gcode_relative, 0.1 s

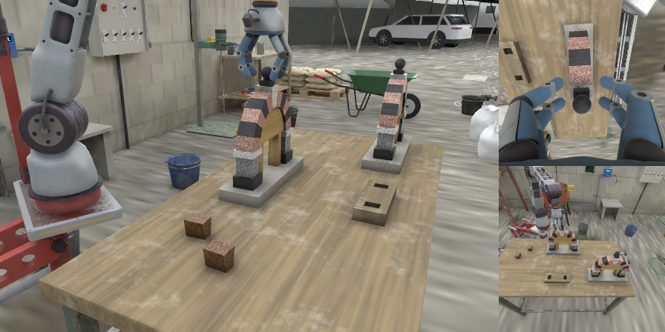R 754 -228 299, 1 3 -100, -47 88 2, 53, tips 18 -34 146, 18 35 146, -18 35 146, -18 -36 146. Base. Camera 174 -1028 423, 52 78 -35, 83 -56 0

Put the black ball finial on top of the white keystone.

G91 G1 X0.0 Y0.0 Z2.0 A0.0 B0.0 C0.0 S54.2
M100 (thumb) 0.0 -2.1 0.0
M100 (index) 0.0 1.8 0.0
M100 (middle) 0.0 2.1 0.0
M100 (ring) 0.0 -2.0 0.5
